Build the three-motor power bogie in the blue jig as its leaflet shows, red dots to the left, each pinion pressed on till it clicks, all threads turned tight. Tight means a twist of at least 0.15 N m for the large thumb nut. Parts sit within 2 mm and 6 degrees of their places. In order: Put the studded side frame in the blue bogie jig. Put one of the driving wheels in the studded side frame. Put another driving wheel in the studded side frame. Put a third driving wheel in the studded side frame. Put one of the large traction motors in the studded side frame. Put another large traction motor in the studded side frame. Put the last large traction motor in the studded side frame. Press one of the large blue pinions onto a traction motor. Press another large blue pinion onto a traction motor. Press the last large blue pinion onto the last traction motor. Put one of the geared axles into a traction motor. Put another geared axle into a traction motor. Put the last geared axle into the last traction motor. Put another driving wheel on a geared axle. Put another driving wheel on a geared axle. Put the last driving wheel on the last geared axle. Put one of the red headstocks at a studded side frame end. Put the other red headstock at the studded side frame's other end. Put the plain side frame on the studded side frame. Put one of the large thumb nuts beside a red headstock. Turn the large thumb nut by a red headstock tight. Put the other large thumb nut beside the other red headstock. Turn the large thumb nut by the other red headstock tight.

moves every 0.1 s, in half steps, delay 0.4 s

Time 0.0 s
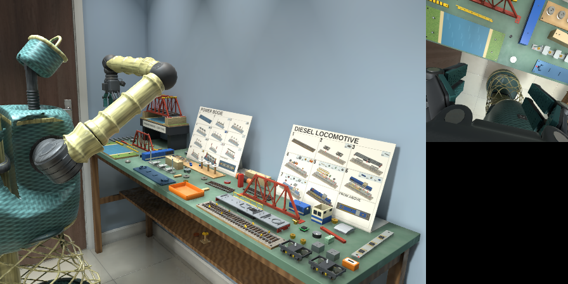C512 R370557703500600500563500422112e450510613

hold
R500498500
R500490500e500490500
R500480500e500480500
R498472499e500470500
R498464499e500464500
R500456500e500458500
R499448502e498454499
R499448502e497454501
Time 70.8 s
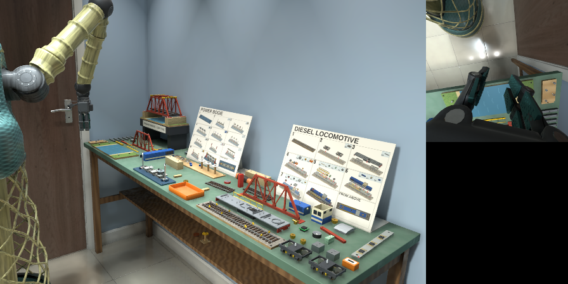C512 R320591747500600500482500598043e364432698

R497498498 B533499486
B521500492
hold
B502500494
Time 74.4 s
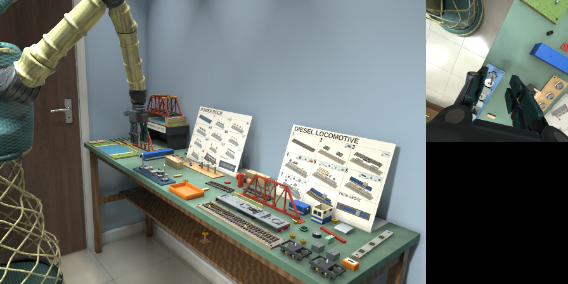C512 R415591672500600500560500580064e402434603

R568502599501430498500
R566502598503428499500
R565502600503424499500
R568502599503424499500
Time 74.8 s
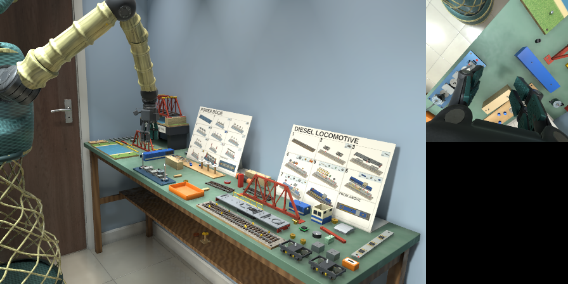C512 R428592692500600499520501598064e413448606

R568502599503426499500
R567502601501428498500
R567502601501432498500
R563504599503436499500
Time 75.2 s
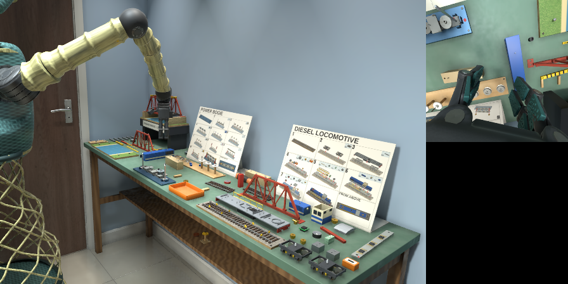C512 R443592713499600499464500593064e422463615

R559512587503448499500
R547524571502462497500e498550568
R529548546502478497500e497544554
R511564525
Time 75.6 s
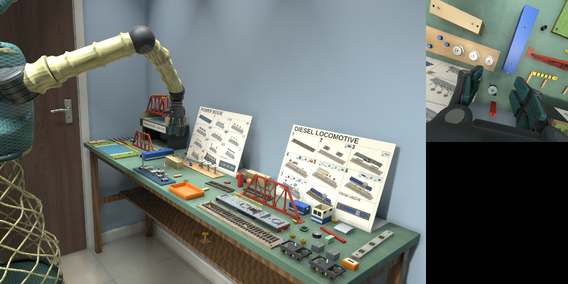C512 R457593734499600499424500565064e426478631

R505560507
R502542501
R499520502
hold
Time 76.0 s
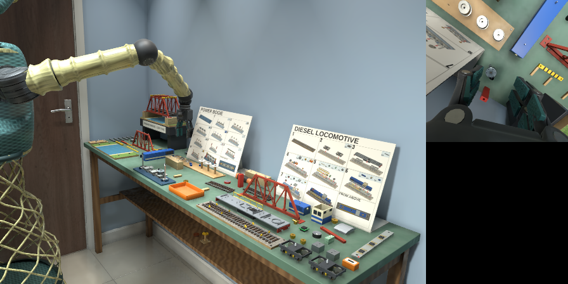C512 R463603743499600499416500554064e426489642

hold
R498500499
hold
R498500499
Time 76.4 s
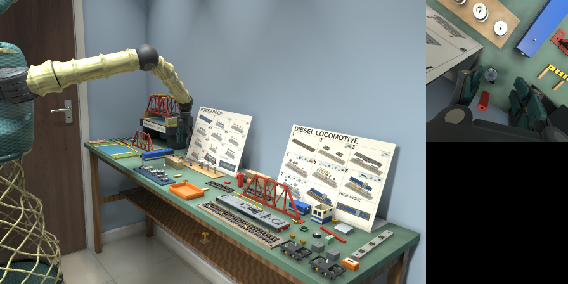C512 R463608743500600500416500554064e426492644

hold
hold
hold
hold
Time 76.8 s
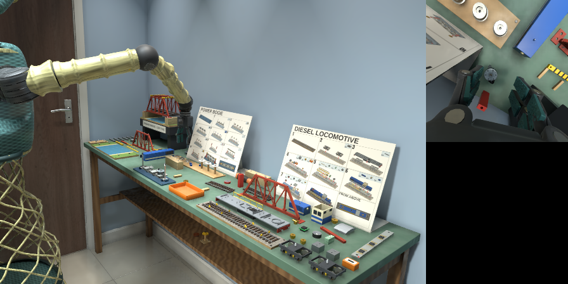C512 R463609743500600500416500554064e426492644

hold
R500498500
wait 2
R498500499
hold
R505502499
R515506497
R520520498500500500478
R519538499
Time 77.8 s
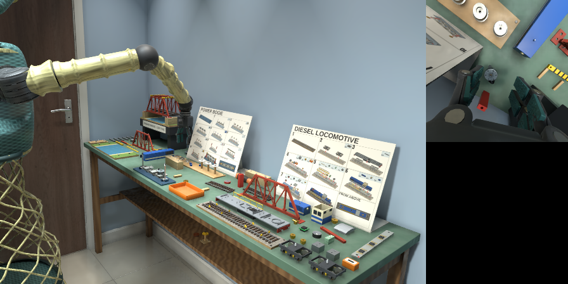C512 R463608743500600500416500554064e426492644

R512550500
R503552499
R499540502
R497528501
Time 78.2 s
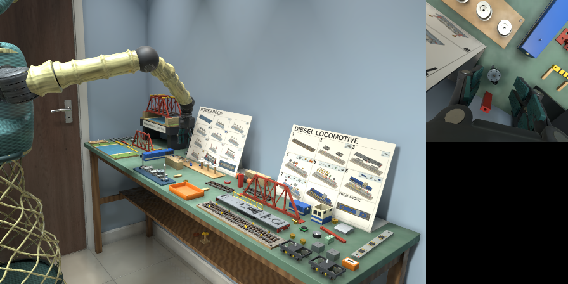C512 R467613742500600500416500554046e427496645

R500514500
R500506500
R500502500
R498500499500500500484
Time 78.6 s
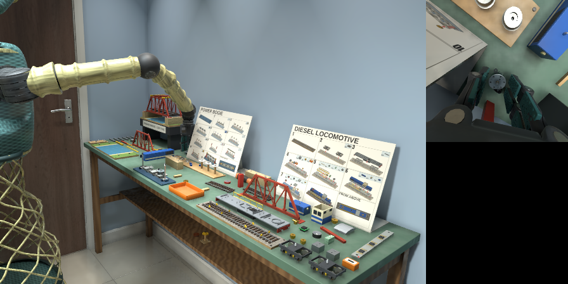C512 R467622743500600500416500554042e427502647

hold
hold
hold
hold
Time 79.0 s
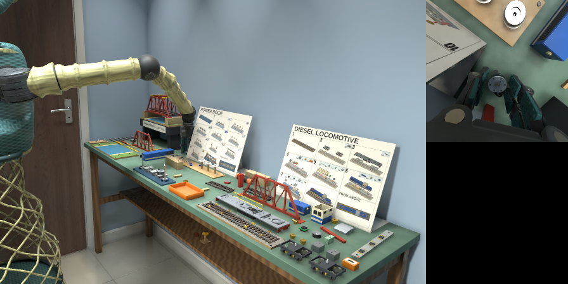C512 R467624742500600500416500554036e427503647

hold
R499480502500500500490
R499458502
R498426499
R497400498e495440476
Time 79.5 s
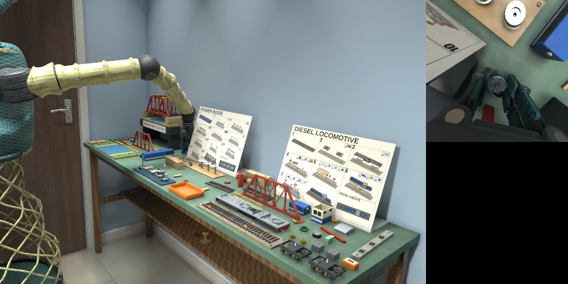C512 R467623742500600500416500554033e427503647

R493388492e495432469
R490396478499498502500e497436457
R482428446499492502500
R474458416499484502500
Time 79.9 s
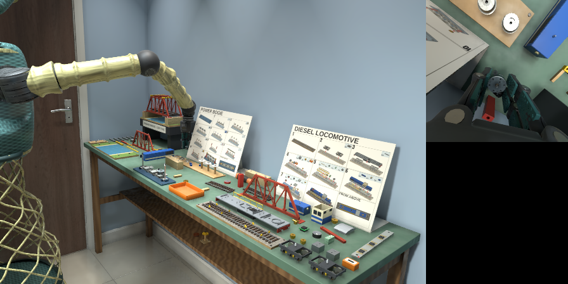C512 R467606742500600500416500554033e427494643

R467484393500478500500
R464494382500476500500
R459500379499472502500
R459500379498470503500
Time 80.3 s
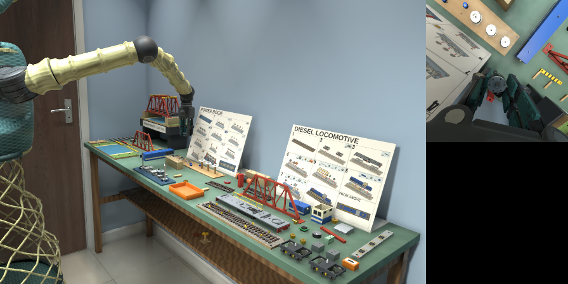C512 R464593731500600500413500549033e427482629

R460500380497470501500
R461500379497470501500
R461500379499468502500
R460500380499468502500e484526367
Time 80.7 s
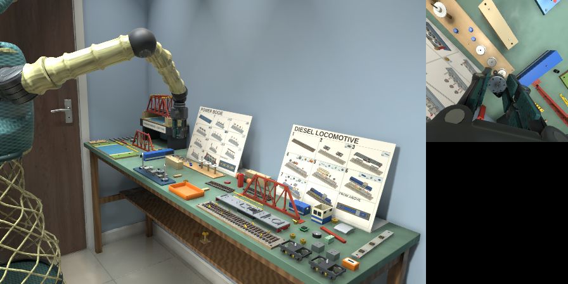C512 R456592706500600501405500530033e429478601

R460500380497470501500
R462500386497472501500
R469502406497478501500
R477502427497482501500
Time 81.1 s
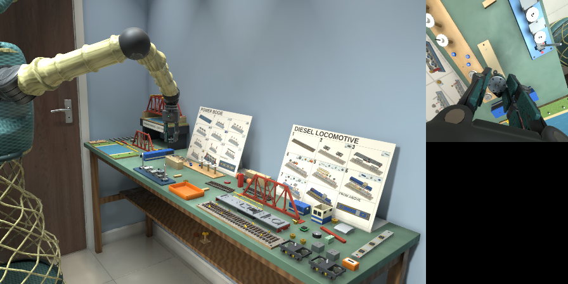C512 R448592679500600501400500507033e427482572

R479502440497486501500
R480500442497488501500
R483502449498490499500
R486508460500492500500
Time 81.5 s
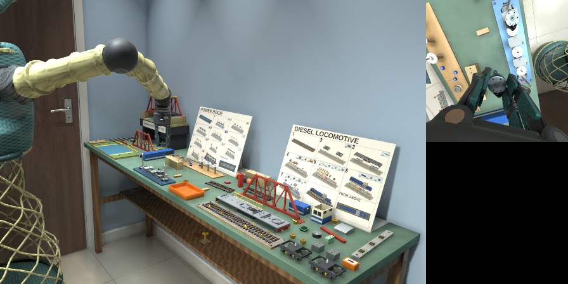C512 R441592657500600501401500489033e422496545

R488510468497492501500e476632458
R488510468497492501500e472612468
R489510466498494499500e470586471
R490524469e474552476
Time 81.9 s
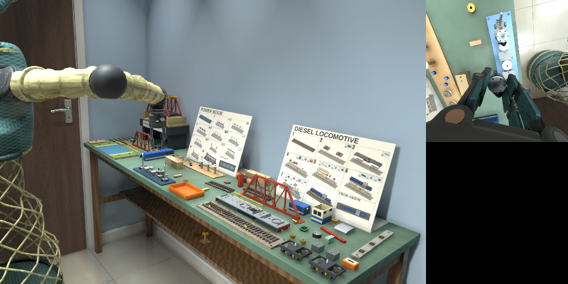C512 R438593647500600501402500483033e416522529

R492540477e482520483
R495552488e493492489
R498554496e501484498
R500548500
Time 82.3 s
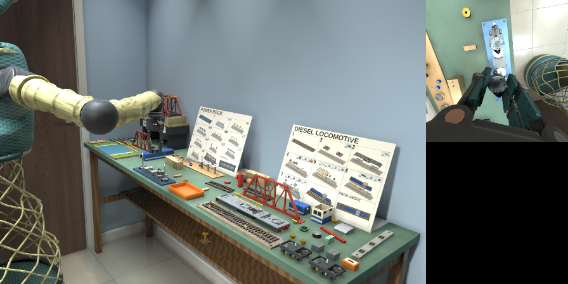C512 R435597640500600501402500478033e410542523

R500536500
R497520501
hold
hold
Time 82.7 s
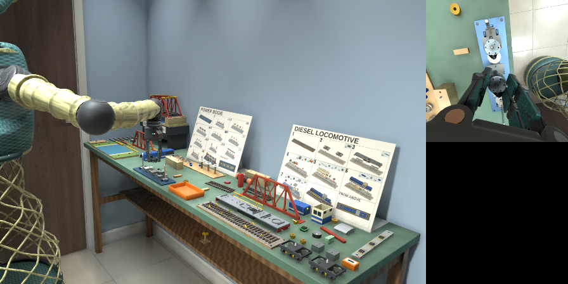C512 R435608639500600500402500478033e409539522

hold
hold
R500500500
R501502498
R499504497
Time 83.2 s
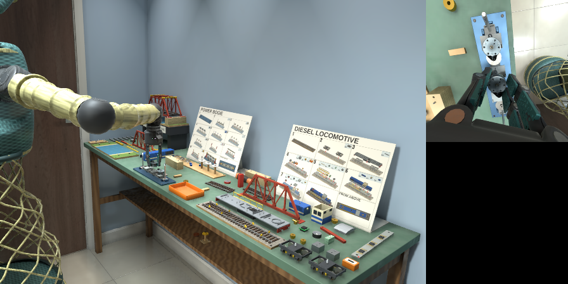C512 R435610639500600500402500478033e409539522

R498506499
R499510502
R499510502
R500508500
R500506500
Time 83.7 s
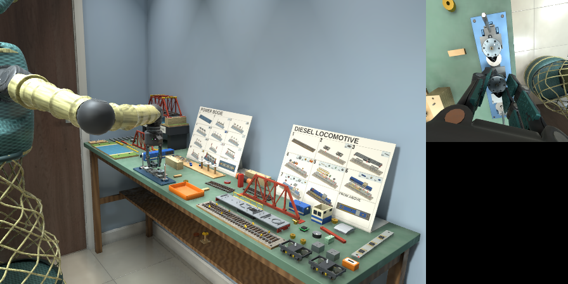C512 R435611639500600500402500478033e409540522

R498504499
R497504501
R499504502
R499504502
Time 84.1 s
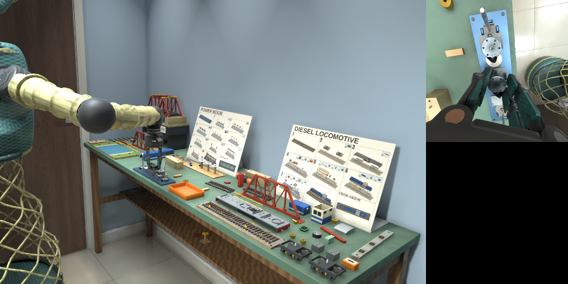C512 R435614639500600500402500478033e410539522

R499506502
R500508500
R500508500
R499498502
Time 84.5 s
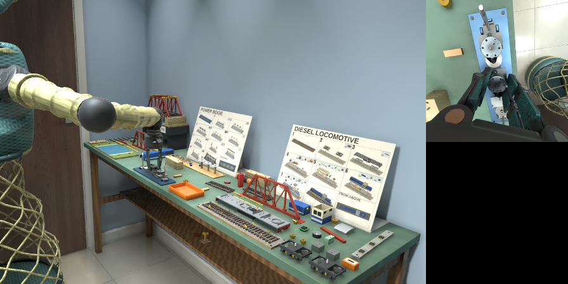C512 R435615639500600500402500478033e410538522

R498498499
hold
hold
R499498502
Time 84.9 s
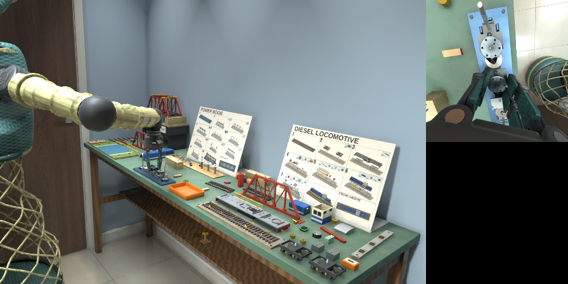C512 R435616639500600500402500478033e410537523

hold
hold
R500500500
R500502500
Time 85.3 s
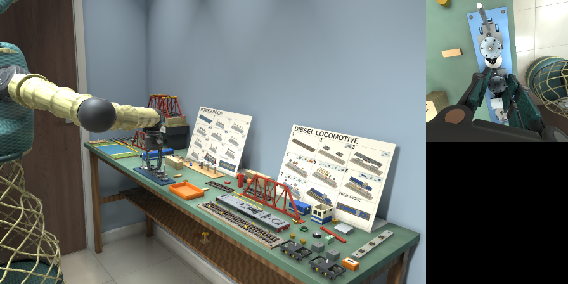C512 R435616639500600500402500478033e410538522

R499502502
hold
R497502501
R496502500
R497502498
